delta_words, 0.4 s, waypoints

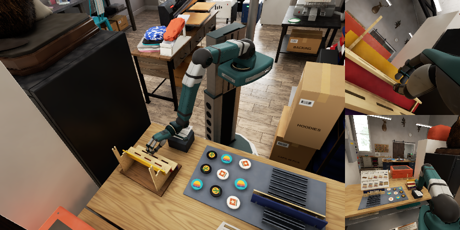R -220 855 647, -59 63 -50, -51 -77 -37, 8, tips 15 36 123, 24 59 125, 6 59 125. Base. Camera 1845, -9 68 73, 99 13 0

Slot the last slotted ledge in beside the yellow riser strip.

R right 8 up 15 away 12 tipaway 0 open 4t500497501i500502500m500500500
